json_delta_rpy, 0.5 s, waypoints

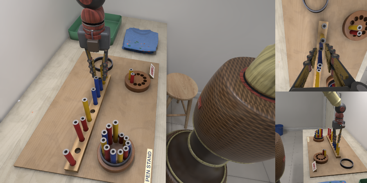R 639 88 124, -1 0 -100, -97 -25 1, 26. Camera 435 506 553, 7 -65 -75, -97 -23 10

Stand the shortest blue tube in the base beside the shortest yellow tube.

{"arm": {"position": {"x": 0.0, "y": 0.1, "z": -31.1}, "rotation": {"roll": -0.3, "pitch": -0.3, "yaw": 0.0}, "grip": 0.08}}
